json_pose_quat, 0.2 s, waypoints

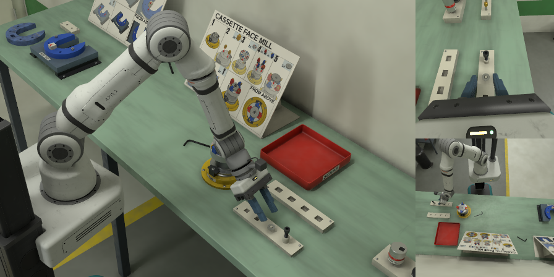R 369 -452 65, -4 -66 -75, -100 6 0, 36. Camera -615 -1025 1255, 60 48 -64, 63 -78 1
{"arm": {"position": [0.369, -0.452, 0.065], "rotation": [0.257, 0.641, -0.680, 0.245], "gripper": 0.036}}

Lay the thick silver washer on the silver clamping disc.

{"arm": {"position": [0.365, -0.455, 0.055]}}
